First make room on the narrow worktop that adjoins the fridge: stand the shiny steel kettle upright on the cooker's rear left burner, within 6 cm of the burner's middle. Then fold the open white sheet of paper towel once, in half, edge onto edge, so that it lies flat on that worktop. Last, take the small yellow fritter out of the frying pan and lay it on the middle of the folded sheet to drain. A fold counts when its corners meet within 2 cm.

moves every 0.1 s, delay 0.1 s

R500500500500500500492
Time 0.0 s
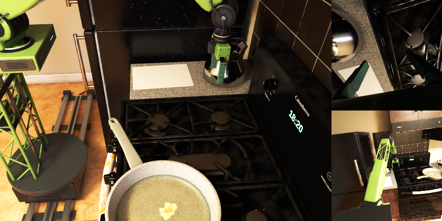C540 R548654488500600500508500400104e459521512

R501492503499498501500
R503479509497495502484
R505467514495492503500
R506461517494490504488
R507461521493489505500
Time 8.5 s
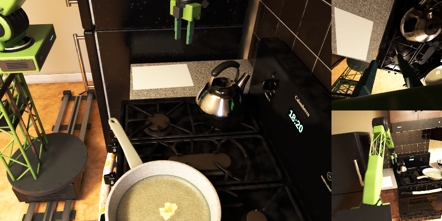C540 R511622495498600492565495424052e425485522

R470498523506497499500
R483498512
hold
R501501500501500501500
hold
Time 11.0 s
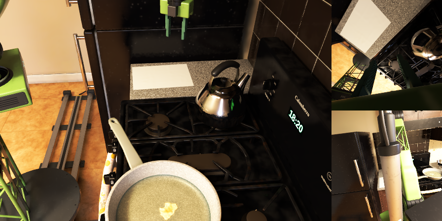C540 R507621499500600500591500459052e423479486

B470436548
B469439546
B468443545
B468447543
B469452540
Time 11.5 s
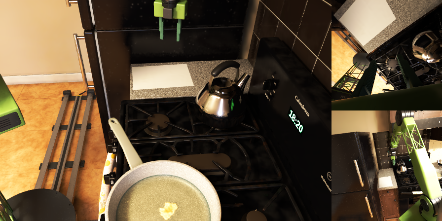C540 R500621495500600500597500475052e420479467

B470457536
B472462533
B474467530
B477473526
B481478521
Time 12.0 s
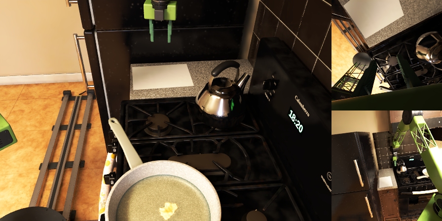C540 R492621491500600500599500489052e416479453

B485482517
B488487512
B492493508
hold
hold
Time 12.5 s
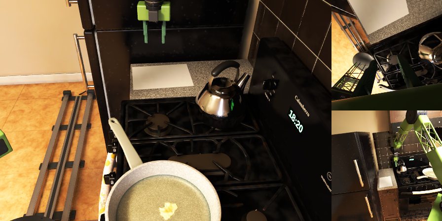C540 R487621489500600500600500494052e414479447

hold
hold
hold
hold
R497511510500499495494
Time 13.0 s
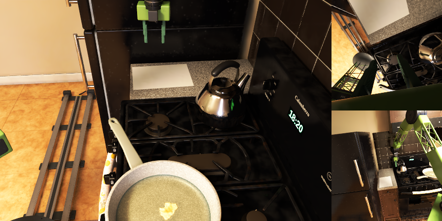C540 R487621490500600500600500495052e414479447

R494523521500498490486
R492531530500497486500
R492533531501497485490
R492527526501497487500
R494520519501498490500
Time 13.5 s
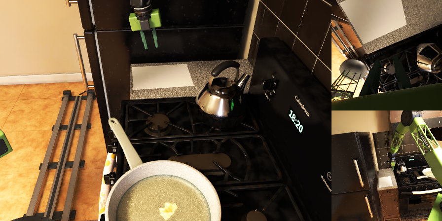C540 R483635502520598500598480499029e412482457

R496516515501498492500
R496515515501498492492
R496515515500499493500
R496514514500499494500
R497513513500499494500
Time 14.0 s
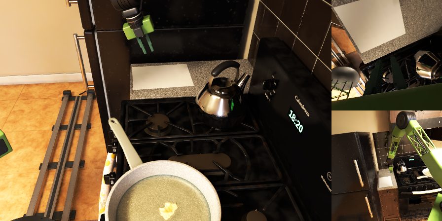C540 R481643511534594502594466501021e412486467

R497512512500499494500
R496512512501498494500
R496513512501498493492
R496514514500499493500
R496515516500499493500
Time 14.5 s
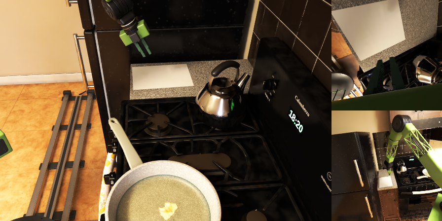C540 R479650517545589503589455504013e412491476

R496516516501498492500
R496515516501498492495
R494521521500498489500
R491530528501498486494
R489538529501497485500
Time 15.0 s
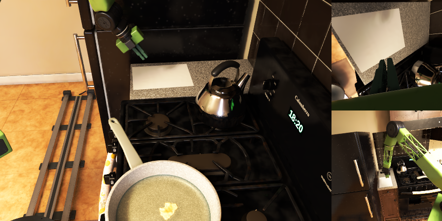C540 R477660527559580505580441507004e412500490

R489541522501498485500
R490542512501499487500
R490542505501499490500
R493535500501499494500
R497527499
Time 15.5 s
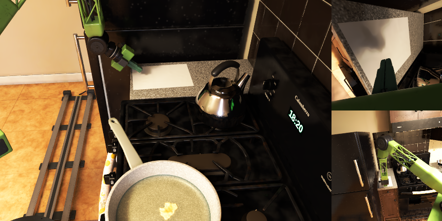C540 R471682536575565509565424508000e413524515

R500515499
R500506500
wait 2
R501503500
R501504500
R501505500
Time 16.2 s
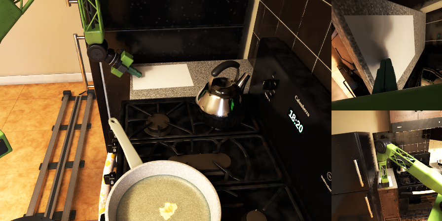C540 R470687535576564509564423507000e415532519

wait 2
R492504499
R484504498
R480503497
R481502497
R488494498
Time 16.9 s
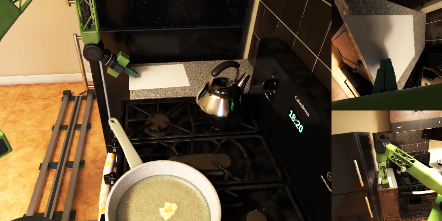C540 R465687535577564509563423507000e412532522

R493485499500501500517
R486481498500501498500
R475484497500500495534
R472496498501500492500
R477509498501500492500
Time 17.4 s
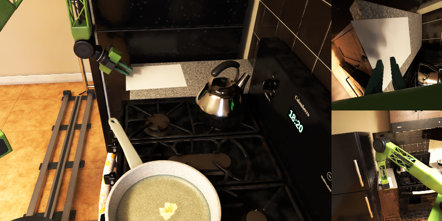C540 R458682534578562509562422507019e404527523

R489518499500500495500
R501518500
R511512501
R514505502
R509501500
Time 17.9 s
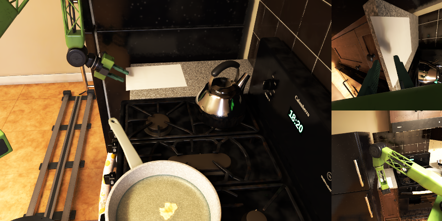C540 R453687534583555509554416506036e402537531

R503500500
hold
hold
R502498501500500499483
R503497501500500499465
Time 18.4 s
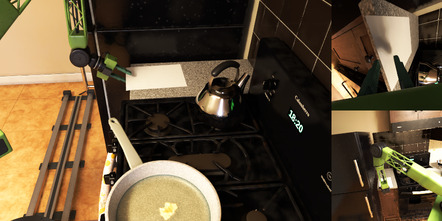C540 R455688534583555509555416506036e404537530

R504497501
R503498500
R502498500
R501497500500500501500
R504492501500500507500
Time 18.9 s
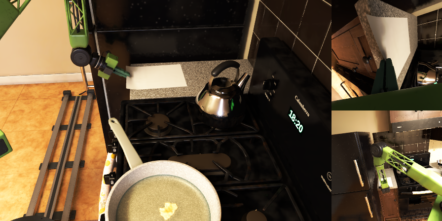C540 R457686534584554509554416506002e404536529

R508486501499500513500
R511481500498501517500
R511481501497500519500
R512481501498500519500
R513481501498500519500
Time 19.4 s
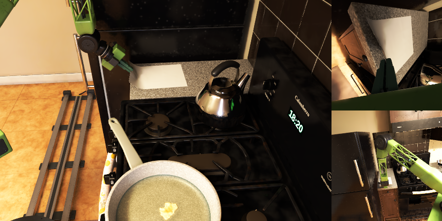C540 R461679535569572507572431508002e407519514

R513485502498500516500
R512489502499500513500
R511493501499500511500
R510492501499500509500
R508494501499500507500
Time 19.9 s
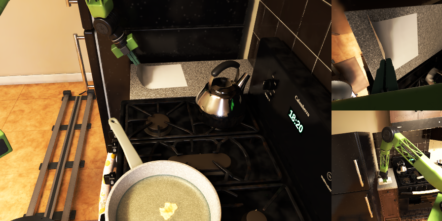C540 R467672535547588505588453509002e412508500

R507496501499500507500
R507496501499500506500
R506495501499500506500
R506495500499500506500
R507496500500500506500
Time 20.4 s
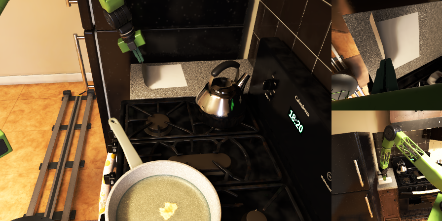C540 R471669536536593503593464510002e415506495

R507496501500500506500
R507495501499499506500
R507495501499499507500
R507495501499500507500
R507495501499500507500
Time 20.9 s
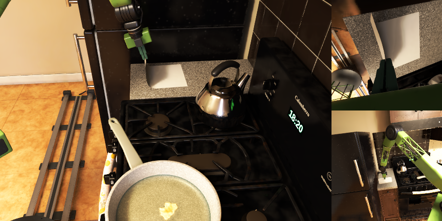C540 R475666536525597503596475511002e418506491

R507494501499500507500
R511493501499500510500
R515492501499500513500
R519494502498500516500
R522497503498500518500
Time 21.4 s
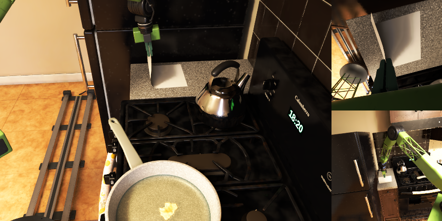C540 R481662537508600501599492511002e424508488

R524503504498500519500
R526510503498500519500
R528514503498500519500
R529516504498500519500
R528519503498500519500
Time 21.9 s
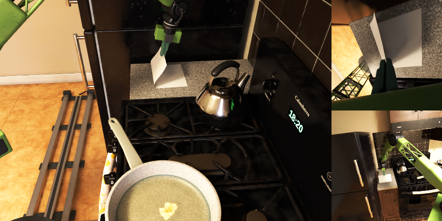C540 R494664538474597497596526511002e443526487

R526522503498500518500
R525525503498500516500
R523527503498500515500
R521529502498501514500
R518529501498501512500
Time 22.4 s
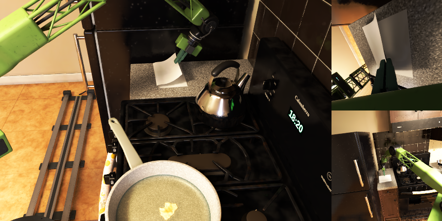C540 R508676540445583494583555510002e463559489

R513525501498500510500
R507515501499500506500
R503506500
hold
hold
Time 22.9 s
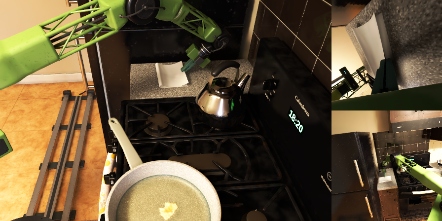C540 R514686541433574493573567508002e472582490

hold
hold
R500499500500500500512
R502498500500500500514
R507495501
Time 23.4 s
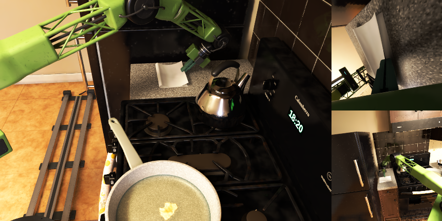C540 R514686541433574493574567508002e472582490

R512492501500500499511
R516487502501500494500
R515481502501501489510
R505479502500509486500
R495482502499517486500
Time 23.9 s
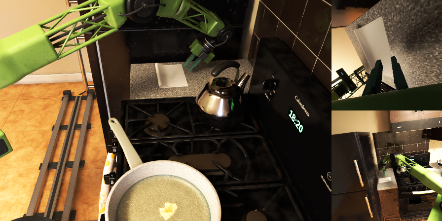C540 R520680541440579494579561508029e471578489

R489483501498522486512
R485487501497526486500
R481492500495530487517
R477497498493531489500
R476503497491531491518
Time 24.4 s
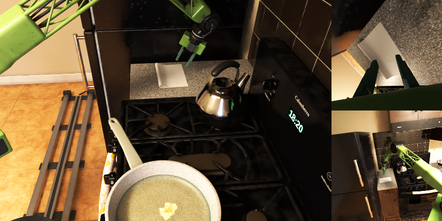C540 R514672542463592510587538469050e460546484

R475505497491531492500
R475505497492531492519
R475505496492531492500
R476505496492530493519
R478504496492527493500
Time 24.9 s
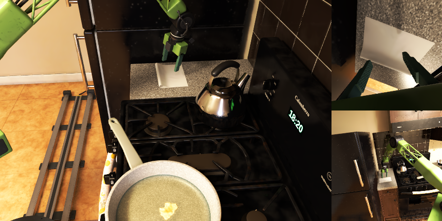C540 R501675540484598510558518420082e447529486

R479504496493525494516
R480503496493524494500
R481504495494523494500
R488509497496515496500
R496515499
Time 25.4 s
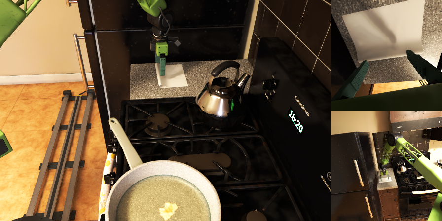C540 R489677538499600502516502401104e437522491

R500518500
R500516500
R500512500
R501509500
R500504500
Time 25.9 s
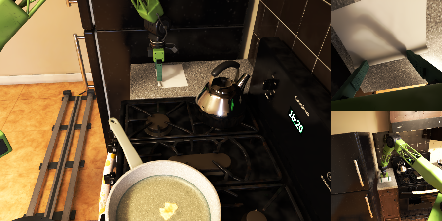C540 R488685538500600500511500401104e439527494

R500500500
R500489500
R499478502
R498479515
R496490529
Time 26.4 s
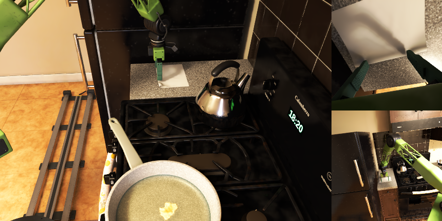C540 R488683538500600500511500401104e437524493

R497499525
hold
hold
hold
hold
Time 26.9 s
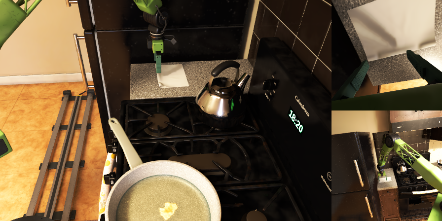C540 R487678546500600500511500401104e435525496

hold
R503501500
R505503501
R504510501
R501516500
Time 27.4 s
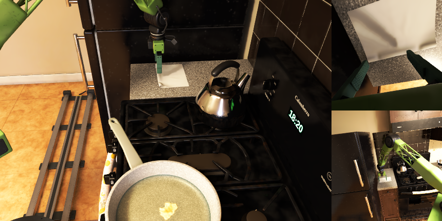C540 R488679546500600500511500401104e435526497

R500516500
R500513500
R500507500
R500500500
R500486500
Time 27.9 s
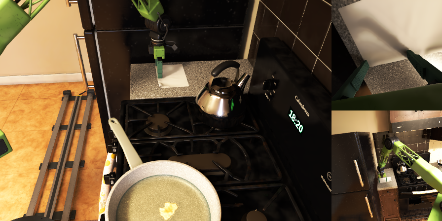C540 R489686546500600500511500401104e438530499

R500476496
R502478477
R505487459
R506497458
R504504469
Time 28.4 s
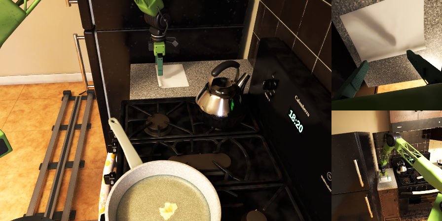C540 R490678537500600500511500401104e437522491

R501512484
R501516495
R500518500
R500516500
R500509500
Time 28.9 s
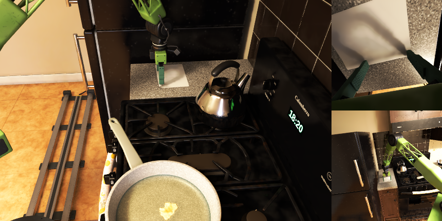C540 R491683529500600500511500401104e441524488

R500500500
R500484500
R498471499500498500500
R493463492500486500500
R487462485500473500500
